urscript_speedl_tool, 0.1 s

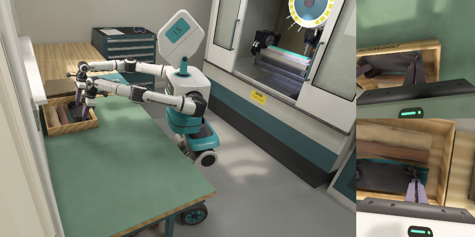R -611 797 1433, -24 96 -14, -50 0 87, 5. L -508 798 1257, -33 95 1, 47 17 -87, 4. Base. Camera 837, 4 51 86, 100 -8 0

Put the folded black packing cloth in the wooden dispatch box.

speedl(in_tool([0.003, 0.032, -0.021, 0.03, 0.06, 0.02]), a=5) # right
rq_move(197) # right
speedl(in_tool([-0.001, 0.019, -0.023, 0.00, 0.00, 0.00]), a=5) # left
rq_move(207) # left
set_base([0.000, 0.000, 0.00])
